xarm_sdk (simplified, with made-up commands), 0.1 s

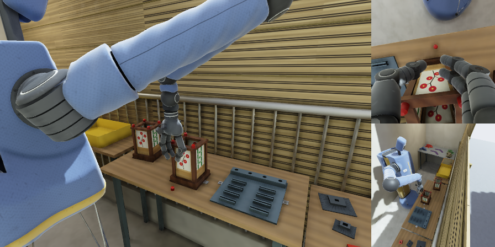R 492 -118 171, 0 0 -100, 0 100 0, 26, tips 0 -25 176, 15 24 178, -15 23 178. Base. Camera -55 -762 595, 66 68 -31, 71 -71 -4
arm.set_servo_cartesian([492.1, -118.2, 170.9, -179.9, -0.2, -180.0])
arm.set_gripper_position(144)
arm.move_thumb(0.0, -24.8, 176.5)
arm.move_index(15.2, 23.6, 178.4)
arm.move_middle(-15.2, 23.4, 177.7)
base.move(0.0, 0.0, 0.0)

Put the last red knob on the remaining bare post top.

arm.set_servo_cartesian([486.3, -115.2, 120.6, -180.2, -0.1, -180.0])
arm.set_gripper_position(145)
arm.move_thumb(0.0, -24.4, 176.4)
arm.move_index(15.2, 23.4, 178.5)
arm.move_middle(-15.2, 23.5, 177.7)
base.move(0.0, 0.1, 0.0)
